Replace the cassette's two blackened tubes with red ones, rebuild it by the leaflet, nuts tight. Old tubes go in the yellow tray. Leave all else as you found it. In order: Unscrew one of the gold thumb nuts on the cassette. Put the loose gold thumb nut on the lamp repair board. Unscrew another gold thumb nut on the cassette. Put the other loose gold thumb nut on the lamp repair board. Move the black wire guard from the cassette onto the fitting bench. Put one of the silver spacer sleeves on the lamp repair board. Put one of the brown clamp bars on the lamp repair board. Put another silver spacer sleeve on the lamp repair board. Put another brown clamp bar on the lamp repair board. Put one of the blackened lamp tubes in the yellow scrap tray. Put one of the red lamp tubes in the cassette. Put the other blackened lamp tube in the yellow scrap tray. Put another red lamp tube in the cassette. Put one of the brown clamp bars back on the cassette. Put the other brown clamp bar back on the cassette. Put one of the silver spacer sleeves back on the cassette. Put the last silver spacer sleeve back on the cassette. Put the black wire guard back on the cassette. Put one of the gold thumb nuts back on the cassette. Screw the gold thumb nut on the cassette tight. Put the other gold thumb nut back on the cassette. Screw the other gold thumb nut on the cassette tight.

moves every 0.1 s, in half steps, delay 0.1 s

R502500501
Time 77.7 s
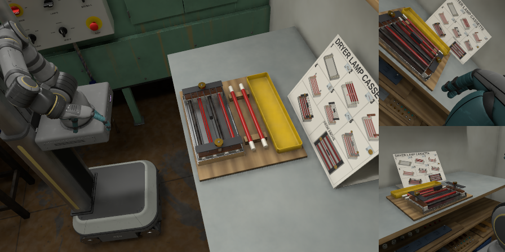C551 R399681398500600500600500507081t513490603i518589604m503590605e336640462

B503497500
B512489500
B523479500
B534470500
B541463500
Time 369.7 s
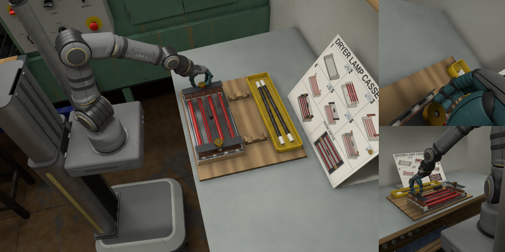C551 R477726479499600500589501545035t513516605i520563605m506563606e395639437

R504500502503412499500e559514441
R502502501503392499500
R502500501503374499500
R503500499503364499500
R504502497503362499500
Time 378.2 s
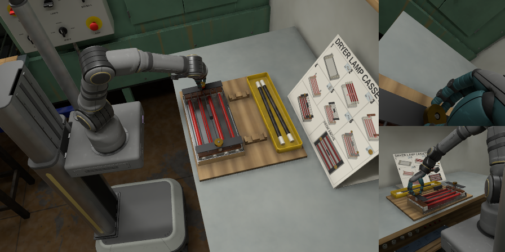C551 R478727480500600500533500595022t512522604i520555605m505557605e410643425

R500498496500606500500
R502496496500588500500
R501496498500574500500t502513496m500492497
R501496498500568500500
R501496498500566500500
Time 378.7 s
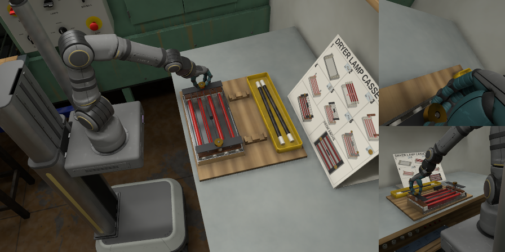C551 R478727479499600500587501550021t513523604i521556605m505558605e396639437

R501496498498572499500
R501498498498576499500
R502498496497582496500
R502498496497596496500
R504498497497618496500
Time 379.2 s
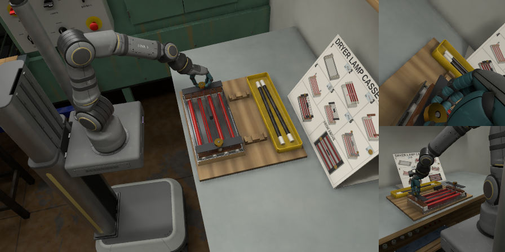C551 R478727480498600501600502504021t513524604i521557605m505558605e397639438

R504500497498638499500e621538506
R504500497496650498500
R502500496496654500500
R500500496496654500500
R499500497495640502500
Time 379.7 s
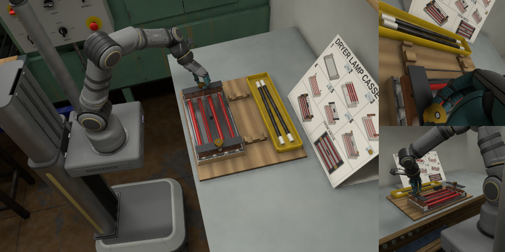C551 R478727480500600502559502419022t513522604i520556605m505557605e421648442

R499500497495618502500t501513497m500493498e572562539
R499500497496584503500t500506499i499497499m500497499
R499500497497550501500t500501500i500501500m500501500
R499500497500524500500t500499500
Rt500499500i500502500m500502500
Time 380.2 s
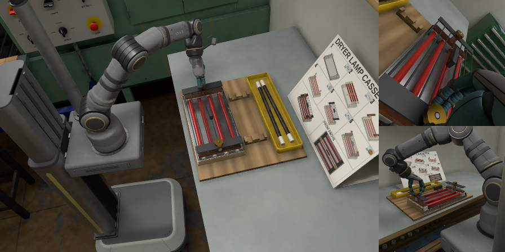C551 R478727479500600500498500400023t513521605i520556605m505558605e430656447

Rt500498500i500502500m500502500
Rt500497500i500503500m500503500
Rt500495500i500505500m500503500
Rt500497500
Rm500502500
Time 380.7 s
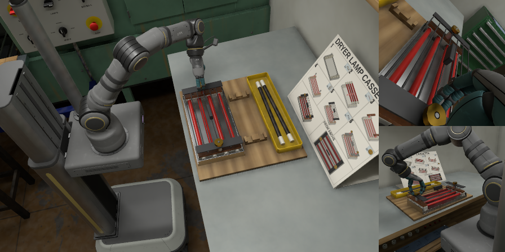C551 R478728479500600500494500400033t513517605i521562605m505562605e431657447

R498498499500486500500i499501500
R498498499500462500500
R498498499500430500500
R501498498500400500500
R499498497500378500500e427442457
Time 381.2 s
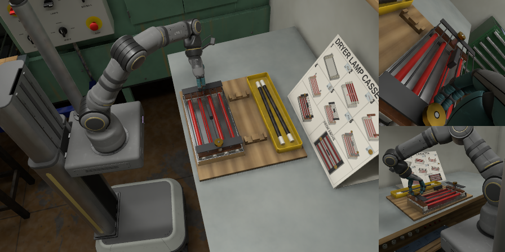C551 R478728479500600500509500400035t513516605i520563605m505563605e428655446

R499496497500366500500
R499494497500362500500
R499494497501362498500
R498496499501364498500
R496496498500366500500
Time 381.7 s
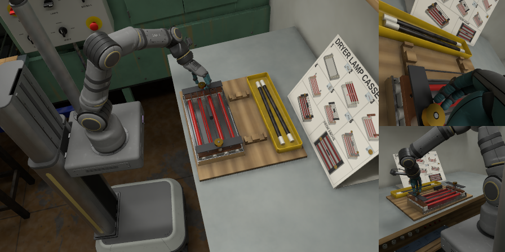C551 R478727479499600501582501442035t513516605i520563605m505563605e412643438

R498496499500378500500
R501496498501398498500
R505496498504416497500
R505496498504428497500
R506496496502432496500
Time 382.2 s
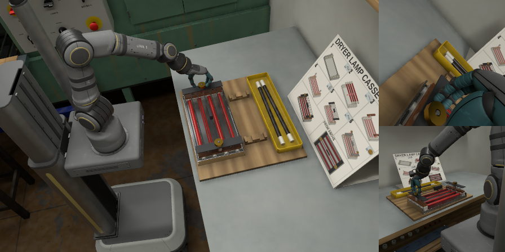C551 R477727479498600500598502522035t513516605i520564605m505563605e394639438

R506496496501432498500
R505498498501430498500
R504500500503428499500
R504500502503420499500
R504500502503400499500
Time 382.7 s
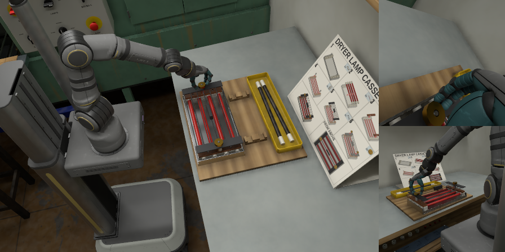C551 R478727479499600499581501559035t513516605i520564605m505563605e397639436

R502502501503382499500e591528428
R502502501503368499500
R503502499503362499500
R502502496503360499500
R503502495501360498500
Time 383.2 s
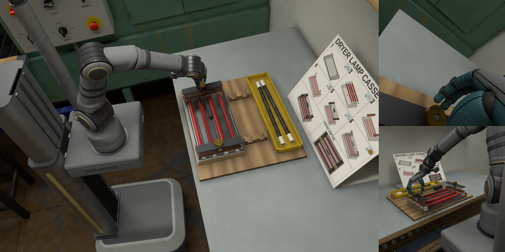C551 R478727480500600500518500598035t513516605i520564605m505563605e413645424

R503502495500362500500
R502502496500368500500t500505500i500496500m500496500
R502502496500386500500i500495500
R501502498500420500500t500505500m500495500
R501500498499476502500t500504500i500495500m500495500
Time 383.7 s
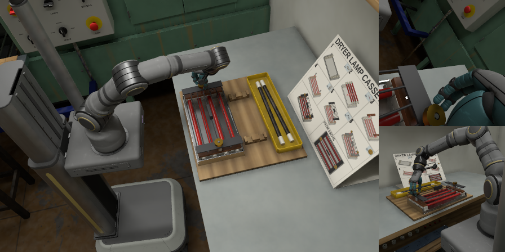C551 R478727479500600501428500570027t513520605i520560605m505560605e436661423

R500500500499534502500t499499500i500495500m500495500
R498498499499588502500i500495500m500501500
R498498499498624499500t500505499i500499500m500499500
R501498498500644500500t501511498i499497499m500496499
R501500498500652500500t502516496i499494498m500492497
